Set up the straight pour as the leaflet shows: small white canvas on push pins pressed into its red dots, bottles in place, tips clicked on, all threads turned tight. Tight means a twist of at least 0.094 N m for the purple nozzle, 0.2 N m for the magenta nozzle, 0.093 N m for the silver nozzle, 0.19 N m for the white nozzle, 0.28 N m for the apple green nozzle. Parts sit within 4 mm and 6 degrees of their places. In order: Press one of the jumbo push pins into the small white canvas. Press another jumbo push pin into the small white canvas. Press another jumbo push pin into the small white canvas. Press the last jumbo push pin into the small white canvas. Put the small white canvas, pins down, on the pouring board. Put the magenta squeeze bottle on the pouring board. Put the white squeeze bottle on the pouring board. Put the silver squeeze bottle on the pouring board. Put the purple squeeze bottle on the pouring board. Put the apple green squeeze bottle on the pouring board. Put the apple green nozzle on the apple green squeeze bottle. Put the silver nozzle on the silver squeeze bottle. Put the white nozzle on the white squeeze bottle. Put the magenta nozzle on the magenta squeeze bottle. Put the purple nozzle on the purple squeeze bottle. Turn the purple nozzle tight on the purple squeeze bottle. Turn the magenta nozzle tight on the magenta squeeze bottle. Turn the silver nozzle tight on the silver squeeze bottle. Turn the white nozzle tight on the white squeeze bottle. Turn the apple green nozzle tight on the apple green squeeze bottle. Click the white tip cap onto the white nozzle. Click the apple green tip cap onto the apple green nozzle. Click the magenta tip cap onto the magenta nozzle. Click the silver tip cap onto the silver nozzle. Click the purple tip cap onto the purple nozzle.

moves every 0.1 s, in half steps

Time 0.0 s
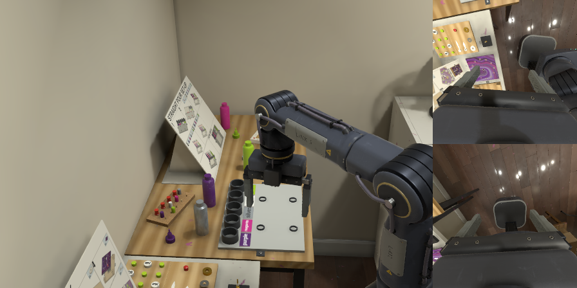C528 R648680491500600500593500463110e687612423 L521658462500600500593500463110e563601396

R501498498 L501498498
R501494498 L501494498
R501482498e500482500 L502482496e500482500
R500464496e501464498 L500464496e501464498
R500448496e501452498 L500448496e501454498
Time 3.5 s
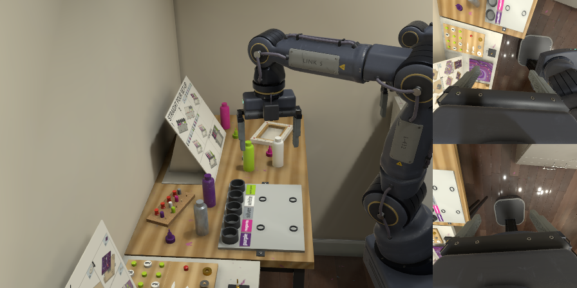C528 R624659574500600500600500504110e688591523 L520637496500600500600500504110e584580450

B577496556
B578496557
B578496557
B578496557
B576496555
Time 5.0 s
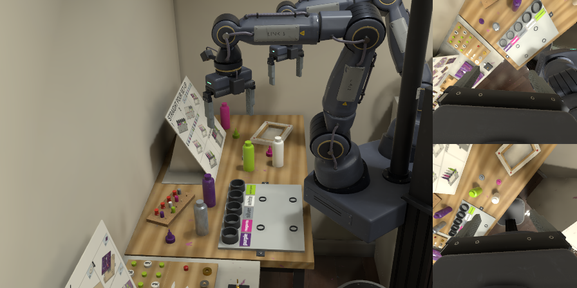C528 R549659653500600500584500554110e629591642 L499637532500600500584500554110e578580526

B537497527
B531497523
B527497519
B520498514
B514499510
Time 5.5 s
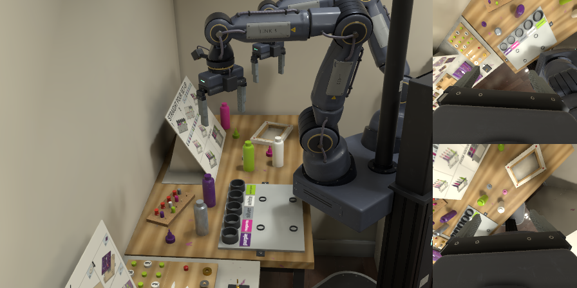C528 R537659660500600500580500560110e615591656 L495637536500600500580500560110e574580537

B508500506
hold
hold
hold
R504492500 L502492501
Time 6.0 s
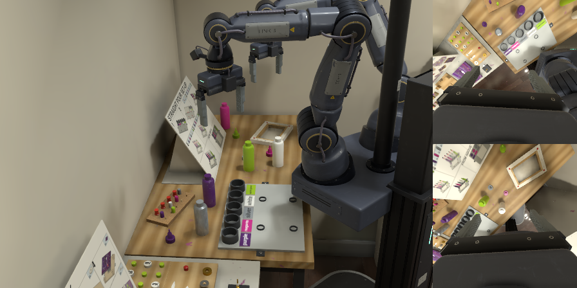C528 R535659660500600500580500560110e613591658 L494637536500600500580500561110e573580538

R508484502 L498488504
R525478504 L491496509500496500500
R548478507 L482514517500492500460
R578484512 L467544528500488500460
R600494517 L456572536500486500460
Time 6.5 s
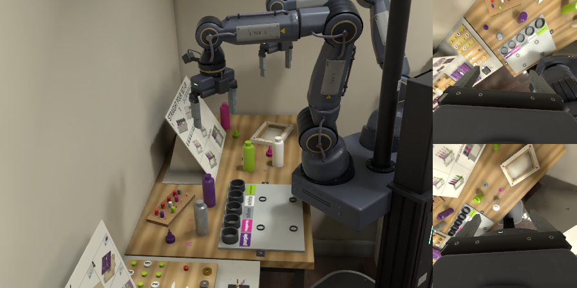C528 R547654662500600500580500560110e622588657 L488642541500600500576500565110e568580539

R612502519 L449588541500484500500
R614506520 L448592543501484503500
R617506519 L447594544501484503500
R617506519 L447596544501482503500
R615504518 L446594542499482502460
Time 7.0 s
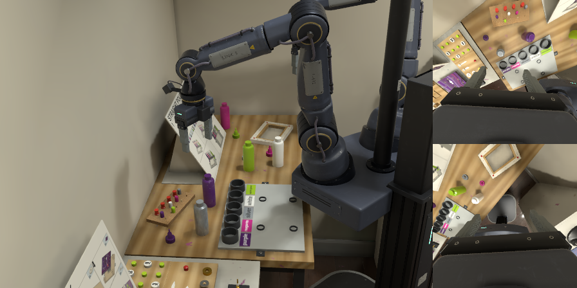C528 R575656667500600500580500560110e648583650 L474667552500600500565500576075e549580540

R617504519 L445596543500484500460
R619506520 L445594543502484501460
R617506519 L444596545501482503468
R606504518 L446592542501482503500
R598504516 L445594543501484503500
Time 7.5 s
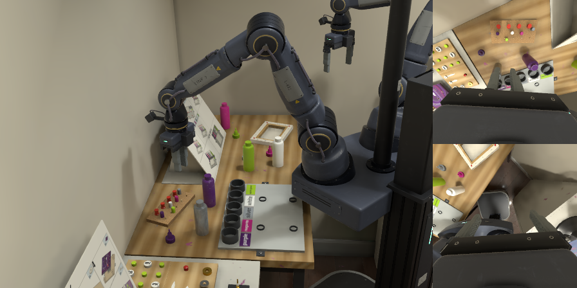C528 R604658673499600500580500560110e668582634 L460692563501600500552500585022e524587545

R575504513 L444594542499484502500
R548502507 L444592542499484502500
R522500505 L444592542499484502500
L446594542501484503500e422568531
L456584536501486503500
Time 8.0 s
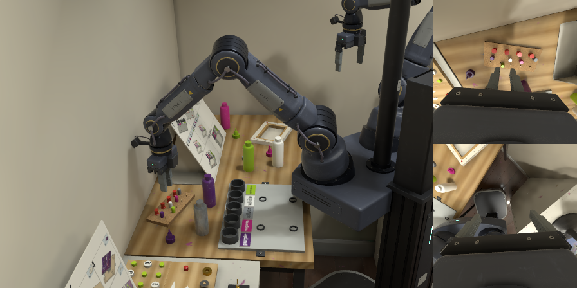C528 R612658674500600500580500560110e673583627 L446716574501600500540500592022e501602553

L467570523501488503500
L481546515
L492528507
L499510502
L501502498500500500500
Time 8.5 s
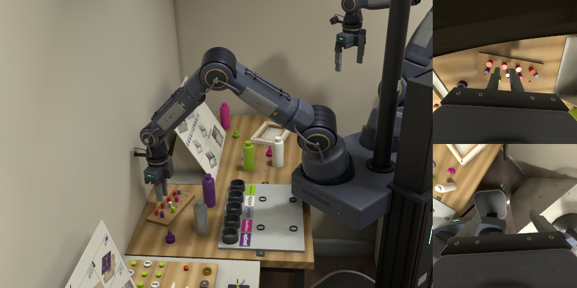C528 R612658674500600500580500560110e673583627 L442725577500600500536500593022e494611557

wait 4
R504498500
R505498498 L503496499
hold
hold
hold
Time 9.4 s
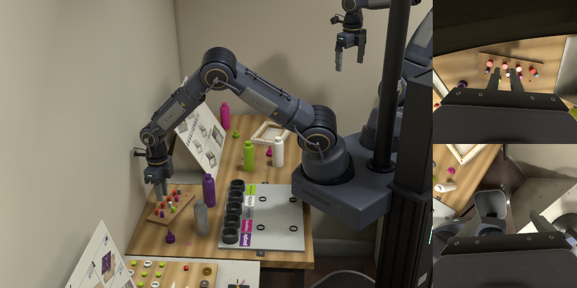C528 R613658674500600500580500560110e673583627 L442725577500600500536500593022e494611557

L500508500
L500520500
L501532498
L501536498
L501528498
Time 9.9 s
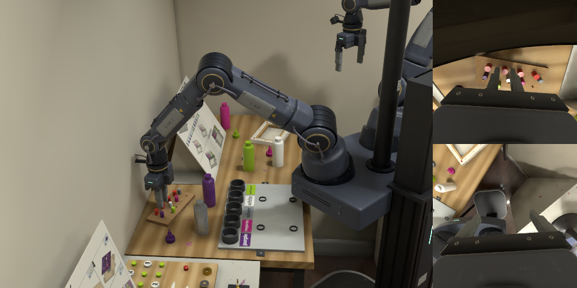C528 R613658674500600500580500560110e673583627 L442732577500600500536500593022e491615558

L503518499
hold
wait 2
L502498501500500500478
L500500500
hold
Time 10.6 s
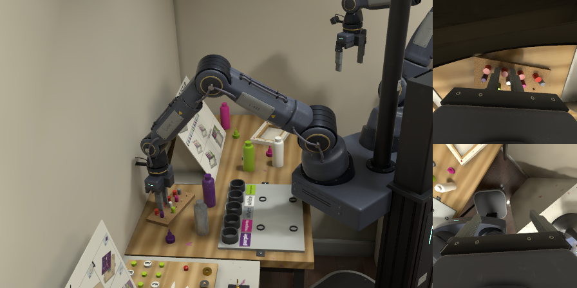C528 R613658674500600500580500560110e673583627 L441734577500600500536500593022e490616558

hold
L503498499
hold
hold
hold
L503490499
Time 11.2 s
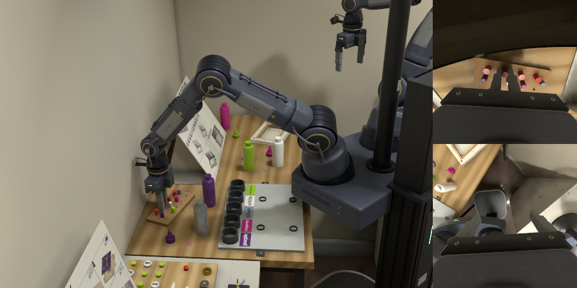C528 R613658674500600500580500560110e673583627 L441734577500600500536500593012e490616558

L504478500
L510458507
L518442514
L529424527500502500500
L542414536500504500500
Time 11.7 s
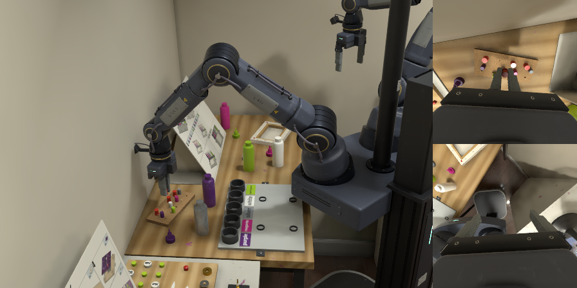C528 R613658674500600500580500560110e673583627 L445723580500600500537500593012e496608558

L551408545500504500500
L556410548500504500500
L560422552500506500500
L567436558500506500500
L574458566501506498500
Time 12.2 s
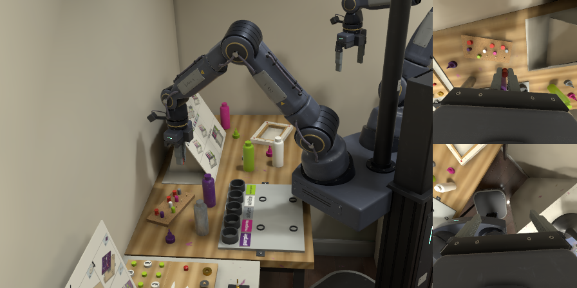C528 R613658674500600500580500560110e673583627 L460701594499600500541501591012e510595559

L580478572501506498500
L583492574500506500500
L588496578500506500500
L588498578500506500500e508494523
L585500575500506500500
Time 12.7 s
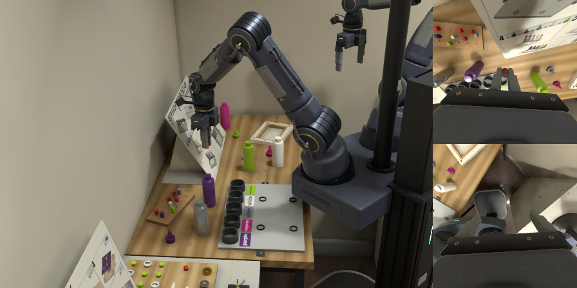C528 R613658674500600500580500560110e673583627 L482699614499600500546501589012e515591564

L587500575501508498500
L586498577501508498500
L586498577500506500500
L587500575500506500500
L587504575500506500500
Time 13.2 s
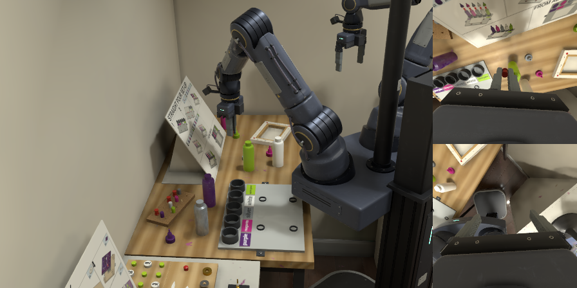C528 R613658674500600500580500560110e673583627 L501700633499600499551501586012e517591575

L583512574501506498500
L583524574503506499500
L578534571502506501500
L580544572500508500500
L578548571500506500500
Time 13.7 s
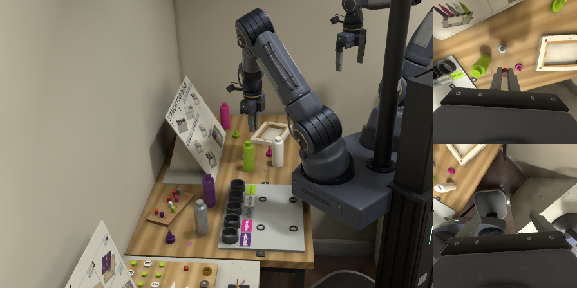C528 R613658674500600500580500560110e673583627 L524708654500600499556501583012e521596594

L581548570503506499500
L579548569503506499500
L575548567502506501500e529548577
L572548565500506500500e533552574
L561546555e532548564
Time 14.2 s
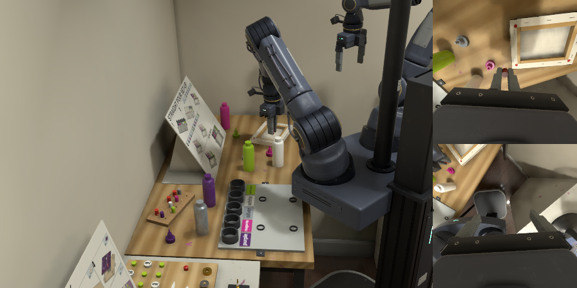C528 R613658674500600500580500560110e673583626 L542720670499600499560501580012e529607615

L546542540503504499500
L527532521
L511520508
L502508501
hold
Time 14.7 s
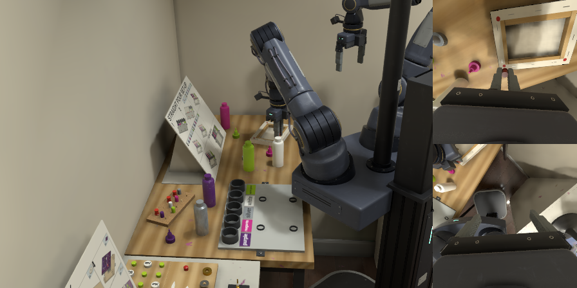C528 R613658674500600500580500560110e673583627 L548727676500600500561500579012e533613623

L499500497
hold
hold
L496504498
L496512498
L496520498
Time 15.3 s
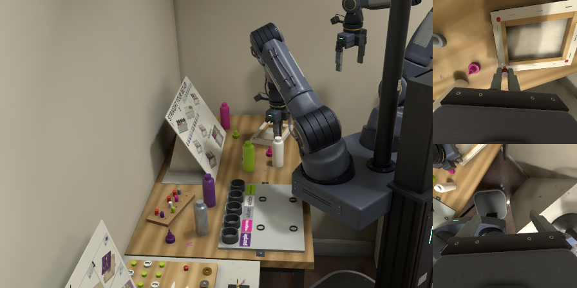C528 R613658674500600500580500560110e673583627 L548728676500600500561500579012e533614623

L496524498
L496524498
L499524497
L499526497
L500524496
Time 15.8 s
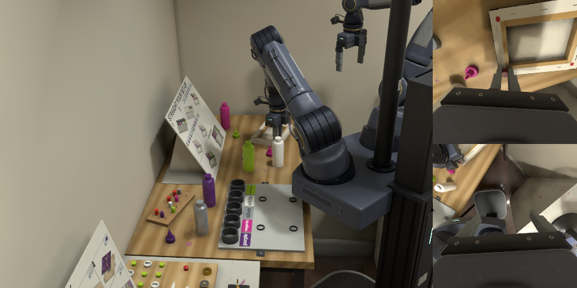C528 R613658674500600500580500560110e673583627 L547733677500600501561500579012e533617625

L500516496
L500510496
L500500496
L500490496
L500484496
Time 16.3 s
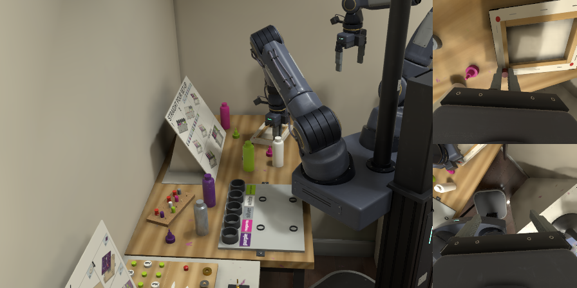C528 R613658675500600500580500560110e673583627 L547732677500600500561500579012e533616625

L500482496
L500488496
L501494498
hold
L500498500500500500500
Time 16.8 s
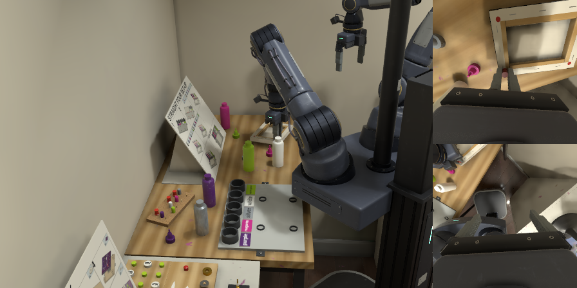C528 R613658674500600500580500560110e673583627 L547730676500600500561500579012e533615624

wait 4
L499498497
L497498496
hold
hold
hold
L501504498
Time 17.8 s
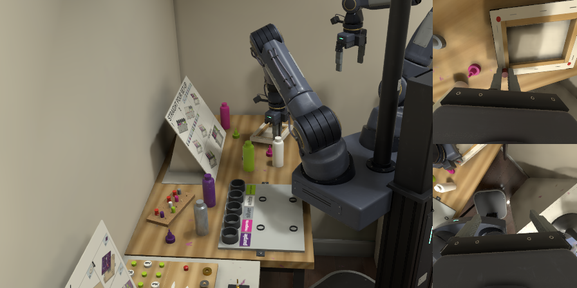C528 R613658674500600500580500560110e673583627 L547730676500600500561500579012e533615624

L501508498
L499508497
L499506497500500500511
L499506497
hold
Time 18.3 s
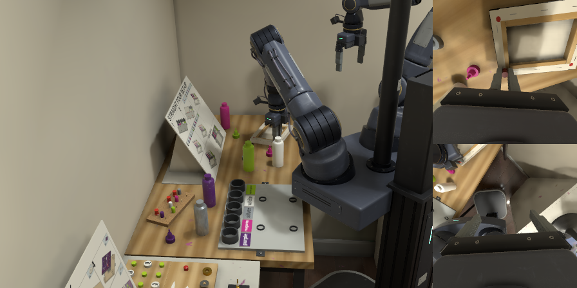C528 R613658674500600500580500560110e673583627 L547732676500600500561500579012e533616625

hold
hold
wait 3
L500490496
L497480494
L486466484
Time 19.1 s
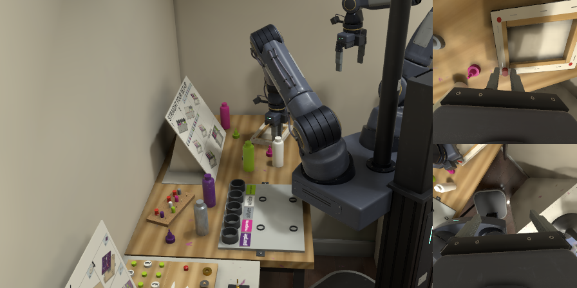C528 R613658674500600500580500560110e673583627 L547731676500600500561500579023e533615624

L472456472500498500500
L453448452500496500500
L438446438500494500500
L430446431500492500500e455452422
L427446428500492500500
